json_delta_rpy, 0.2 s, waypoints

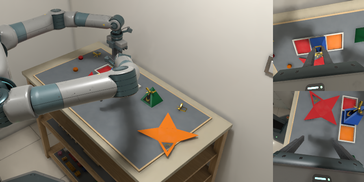R 583 47 102, -12 36 -93, 95 30 0, 128. L 707 270 117, -1 -1 -100, 30 -95 0, 29. Base. Camera 148 -1164 1115, 34 71 -61, 91 -42 2

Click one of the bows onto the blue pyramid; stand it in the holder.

{"right": {"position": {"x": 0.0, "y": 0.2, "z": -0.1}}, "left": {"position": {"x": -2.4, "y": -0.1, "z": -12.9}, "rotation": {"roll": 0.4, "pitch": -0.1, "yaw": -0.5}, "grip": 0.17}, "base": {"forward": 0.0, "left": 0.2, "turn_left": 0.0}}
